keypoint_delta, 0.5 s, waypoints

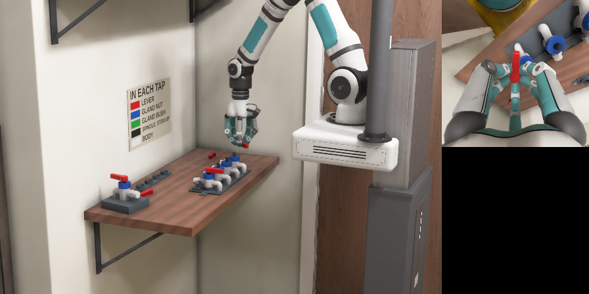R 67 559 2223, 0 100 0, -92 0 38, 21, tips 0 -21 146, 19 -4 147, 10 13 146, -11 15 146, -16 -6 146. Base. Camera 666, 0 25 97, 100 0 0

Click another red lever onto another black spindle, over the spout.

R481510482486501522510500481t500509495i486499494m492492494r506491495l511506494 B500500500
